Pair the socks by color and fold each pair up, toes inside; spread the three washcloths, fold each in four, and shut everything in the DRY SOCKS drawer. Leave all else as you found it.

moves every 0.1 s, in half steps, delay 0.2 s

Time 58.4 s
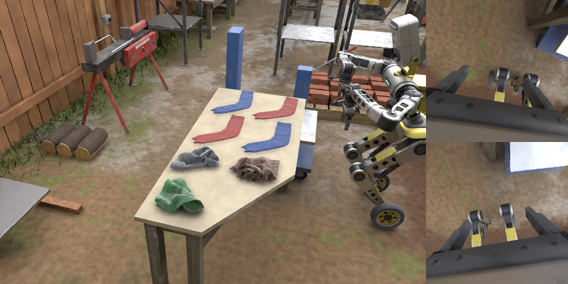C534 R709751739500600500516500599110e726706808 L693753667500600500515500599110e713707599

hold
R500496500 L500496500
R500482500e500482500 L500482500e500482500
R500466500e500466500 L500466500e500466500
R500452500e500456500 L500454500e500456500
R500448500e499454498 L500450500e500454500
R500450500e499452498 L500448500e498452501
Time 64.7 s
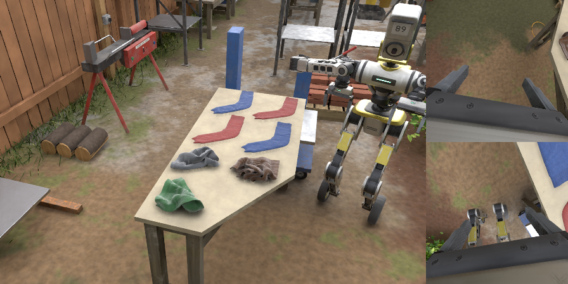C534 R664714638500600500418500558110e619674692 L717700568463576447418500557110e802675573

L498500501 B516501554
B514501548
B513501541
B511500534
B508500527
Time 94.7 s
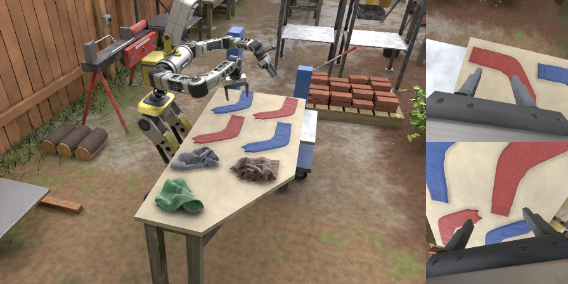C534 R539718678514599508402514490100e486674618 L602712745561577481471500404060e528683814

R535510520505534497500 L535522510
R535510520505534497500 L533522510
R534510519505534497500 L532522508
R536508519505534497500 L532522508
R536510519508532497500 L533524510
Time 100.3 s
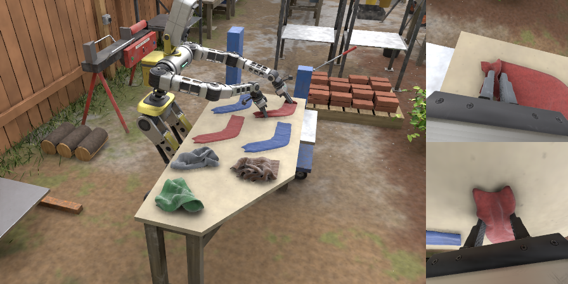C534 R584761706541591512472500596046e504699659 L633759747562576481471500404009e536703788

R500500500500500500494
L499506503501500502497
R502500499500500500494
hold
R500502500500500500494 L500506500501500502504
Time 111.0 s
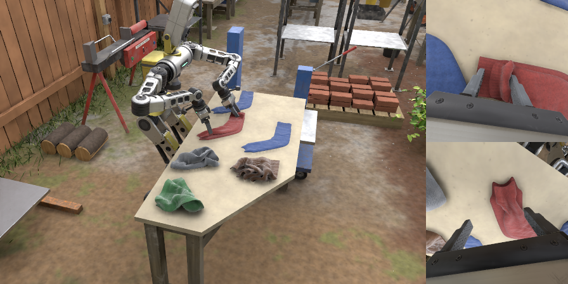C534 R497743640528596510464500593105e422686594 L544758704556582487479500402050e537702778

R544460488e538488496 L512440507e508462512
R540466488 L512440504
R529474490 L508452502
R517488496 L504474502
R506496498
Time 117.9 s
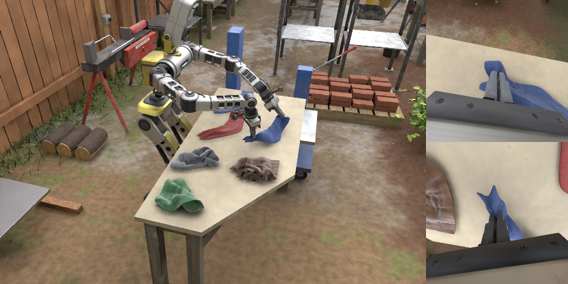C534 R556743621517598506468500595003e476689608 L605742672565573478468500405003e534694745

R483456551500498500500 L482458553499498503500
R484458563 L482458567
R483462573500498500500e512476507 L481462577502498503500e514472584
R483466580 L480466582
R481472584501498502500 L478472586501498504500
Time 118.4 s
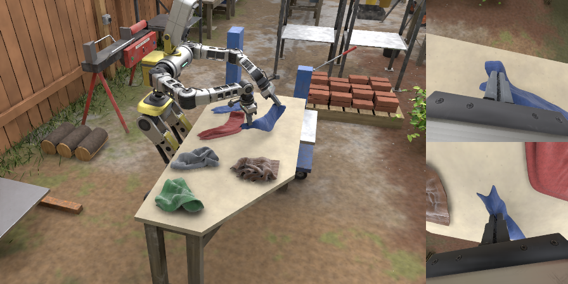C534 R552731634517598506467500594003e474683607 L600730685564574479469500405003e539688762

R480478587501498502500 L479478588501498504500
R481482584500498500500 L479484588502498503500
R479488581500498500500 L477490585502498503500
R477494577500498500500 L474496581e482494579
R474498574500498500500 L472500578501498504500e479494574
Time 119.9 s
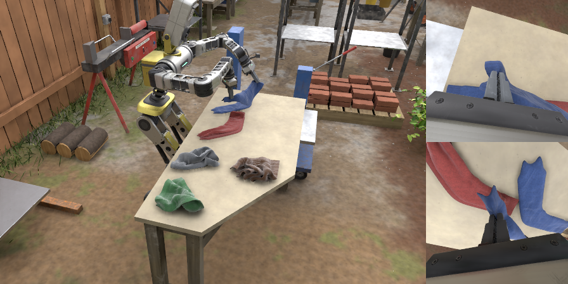C534 R530726696516598506463500593003e492677625 L575724750557580484474500404003e520684824

R484530563 L485530565
R488544558 L488546558
R492544546 L492546546
R496536531 L495536532
R498520516 L497520517
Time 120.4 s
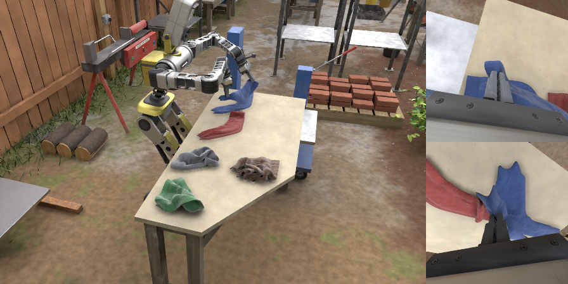C534 R525733713516599506462501593003e500679638 L571732767556582485474500403003e505685836

R499508506
L500500500
hold
hold
hold
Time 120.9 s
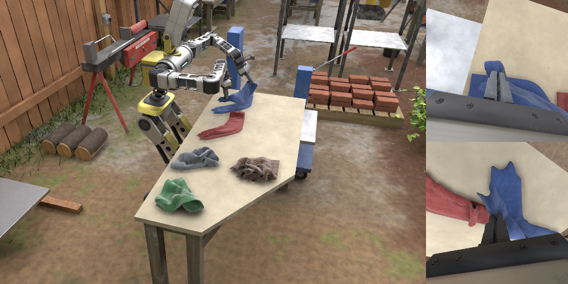C534 R525737716516598506462500593003e501682642 L570736770556582485474500403003e501685839

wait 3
R512496492 L512496492
R520492487 L520492487
R517496489 L517496489
R507504496 L508504497
R491520508 L492520510
R479536516 L480536518
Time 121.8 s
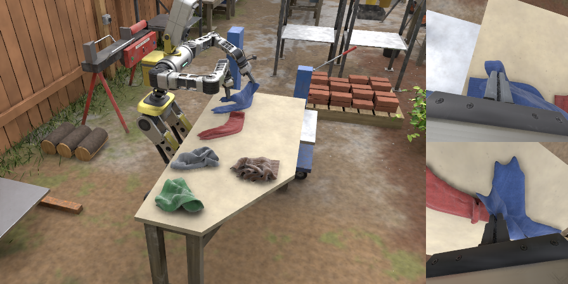C534 R528736714516598506463500593003e501681641 L573735768555582485474500403003e504685837

R475540521 L474540519
R477536520e504512514 L476536518
R480534518 L479536516
R481536515 L482536516
R484540513 L484538513
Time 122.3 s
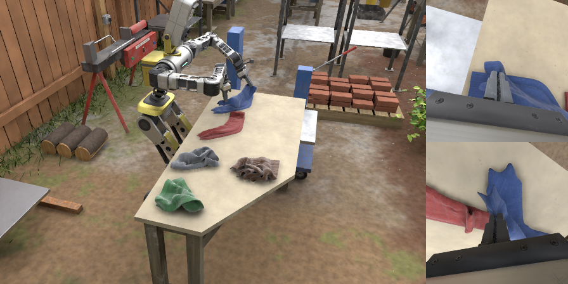C534 R524744718516598506462500593003e502685644 L569743771556582485474500403003e500686840

R486542512 L486540512
R488540510 L488542510
R488540508 L489542509
R493534504 L494536506
R498526501 L498526501
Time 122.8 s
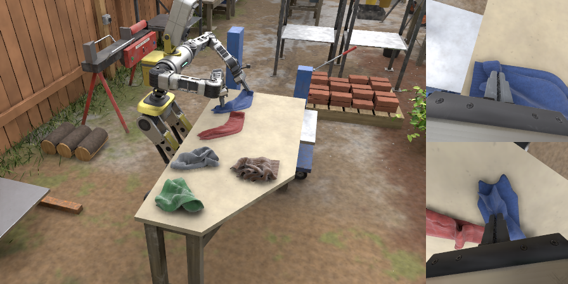C534 R519754721516598506462500593003e503690647 L565753775556582485474500403003e497687841

R500516500 L500516500
R500508500 L500508500
R500504500
hold
hold
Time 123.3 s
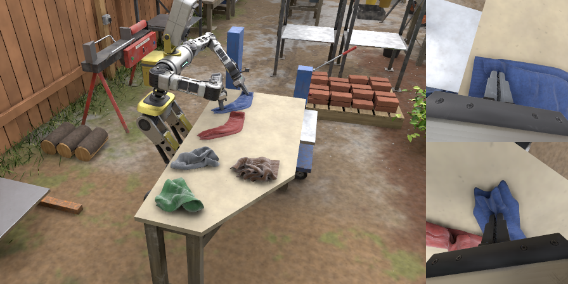C534 R519760722516598506462500593003e502694648 L564759776556582485474500403003e497688841

R500502500500500500537 L502504511501500502535
L505504518
L505502518
L504502514
hold
L501504504
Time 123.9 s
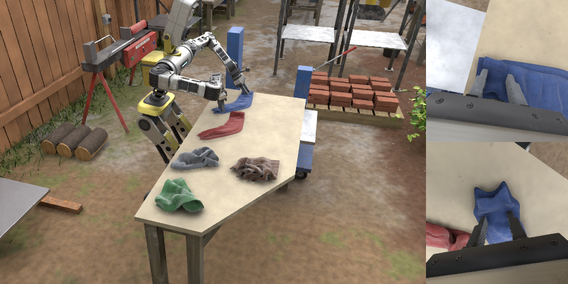C534 R519760722517598506462500593040e502694648 L565759778556582485474500403038e496687841

hold
hold
R500482500 L499484503500500500503
R500460500 L499464503500500500503
R501440497 L499446498501500502497
R498434494501500502500 L497440495502502503500
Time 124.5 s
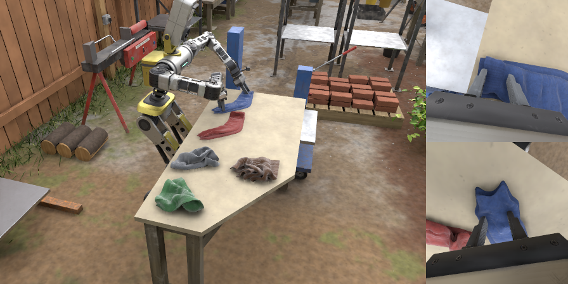C534 R519758722516598506462500593040e502693648 L565757779556582485474500403041e495687842

R497442481499500503500 L491450489506508506500
R493456464498500504500 L486464483511514510500
R491464442498500504500 L481474474515516512500
R486468423499500506500 L476478468516516513500
R484472410499500506500 L472480461515518512503
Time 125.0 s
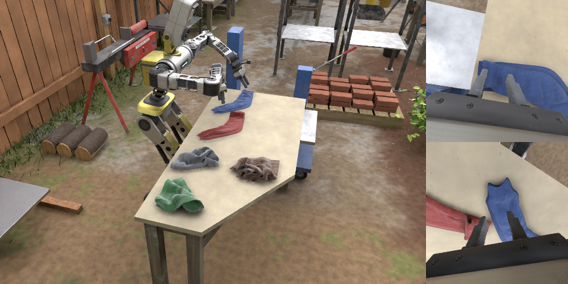C534 R517743716515599506462500593040e502685643 L562744776550586486467504406038e493685842

R483476401498502504500 L469482456515518512500e545500478
R483480397498502504500 L465486454515516512500e551496472
R483484397498500504500 L463490450516516513500
R482488407497500507500 L462494449514516515500
R484488417 L462496449513518513500
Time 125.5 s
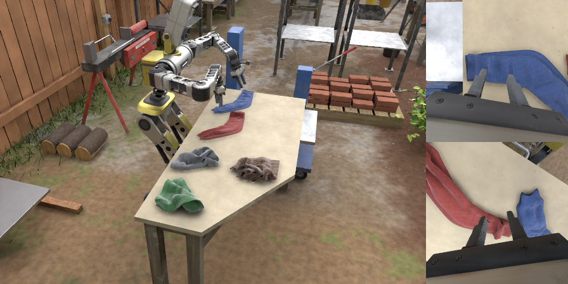C534 R513736691511599505463500593040e489681621 L554740765538592492452513413041e504685837

R486490428498500504500 L459500448512520511500
R487494437498502504500 L456502443511520510500e555494449
R487494444496502505500e456494469 L452502434508522509500
R485494445e457492475 L448504429509522511500e563498428
R485494448498500504500e456496476 L442506426509522511500
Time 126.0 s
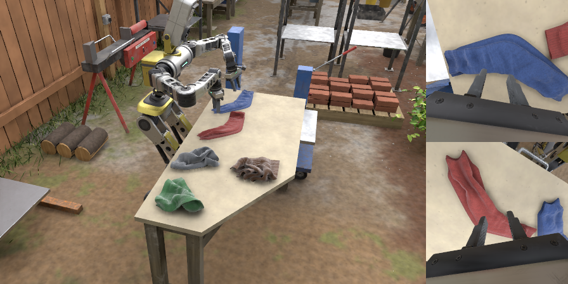C534 R509734670507600503464500593040e473680606 L543739751527596498436516425041e519685825

R484498450499502506500e458502480 L439508425509522511500
R484496453499502506500e460494483 L440506427508522509500
R484498453499500506500e461500485 L438510431508522509500
R483498456498500504500e462502486 L439512440508522509500
R483500459498502504500 L442516447509522511500
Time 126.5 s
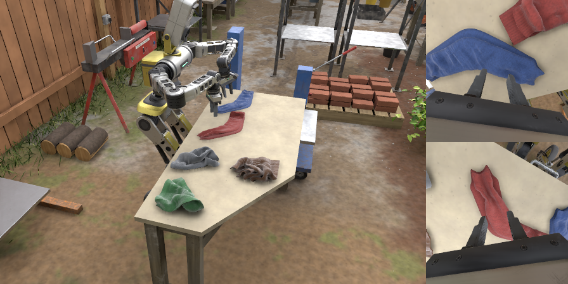C534 R505732657503600501464500593040e461679599 L527741731518598501420516442041e534685803

R482502462 L446528461507522510500
R484508465 L448538472503522508500
R485512474498500501500 L457542482500518507500
R488512482 L469538489499512506500
L485524495499506503500
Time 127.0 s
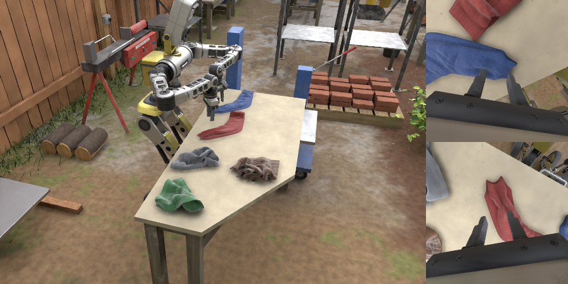C534 R500733647501600500465500594040e450680595 L512748719511599504409512460041e539690782

R498502497
hold
hold
L500512500
L500524500
L503534501
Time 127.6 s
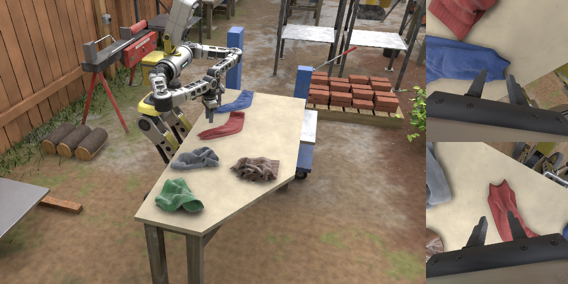C534 R499735645500600500465500594040e447681595 L509752719510599504407510463041e539693779

L503536501
L501528502
L500520500
L500512500
hold
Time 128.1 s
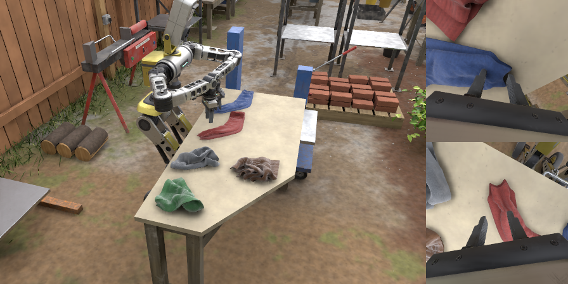C534 R499735645500600500465500594040e447681595 L510760719509599504407510463041e538698780

hold
L503504501500500500494
L506504501
L507504503500500500494
L509504503
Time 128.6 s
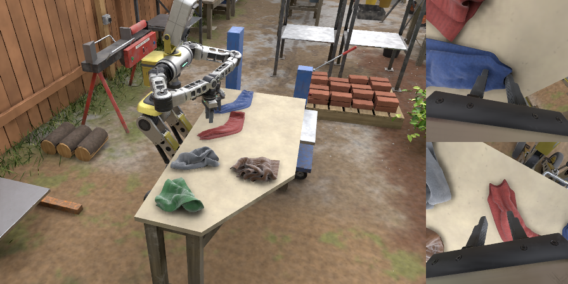C534 R499735645500600500465500594040e447681595 L510761719509600503407510463035e538698780

L508504505502500499494
L509504503
L508504505500500500494
L508504505500500500500
L507504503500500500494
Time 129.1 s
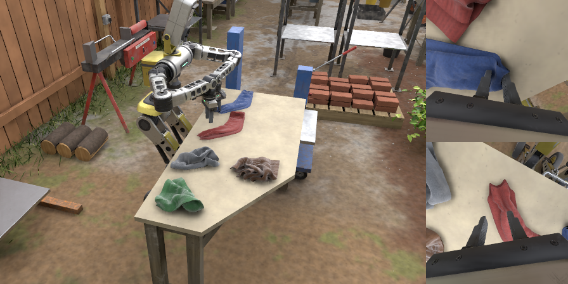C534 R499735645500600500465500594040e447681595 L512761719510599504408511463018e538698781

L507504503
L504504502500500500496
L504504502
L501504502501500502497
hold
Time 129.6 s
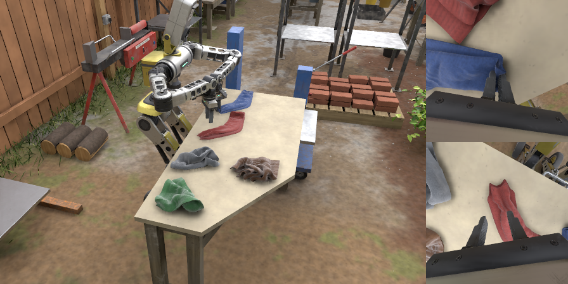C534 R499735645500600500465500594040e447681595 L513761720510599504408511463008e538698783

hold
L501496502498500501500
L505488504
L509476503498500504500
L515466505499500506500
